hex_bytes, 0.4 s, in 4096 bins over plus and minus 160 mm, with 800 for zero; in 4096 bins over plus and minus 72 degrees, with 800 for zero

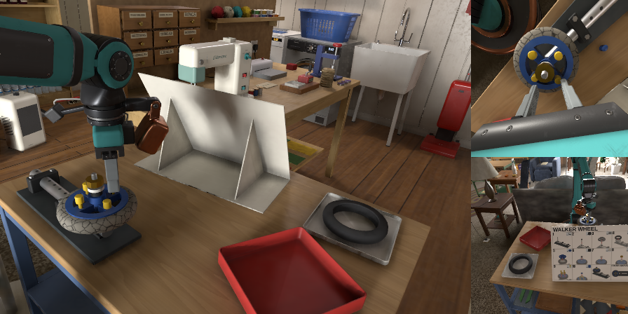R -214 348 561, 0 100 0, -35 0 94, 44. Camera 488, 3 45 89, 100 -7 0

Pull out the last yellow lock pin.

85E6DF8C57FE80CCA0995
